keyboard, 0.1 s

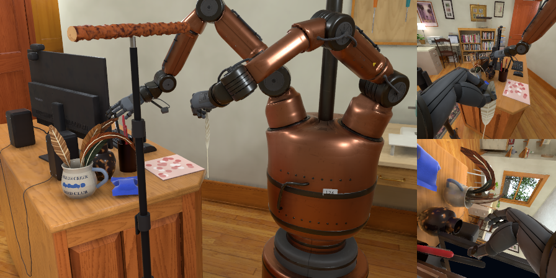R -328 365 1436, -64 70 33, -53 -9 -84, 66, tips 12 0 104, 18 79 105, 3 79 105, -11 80 102. L -12 271 1165, 9 64 77, 99 5 -16, 0, tips 13 -31 105, 18 -42 105, 4 -42 105, -11 -41 102. Camera 598, 0 30 96, 100 1 0

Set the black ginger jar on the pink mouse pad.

R> a10 f8 s1 e4 l1
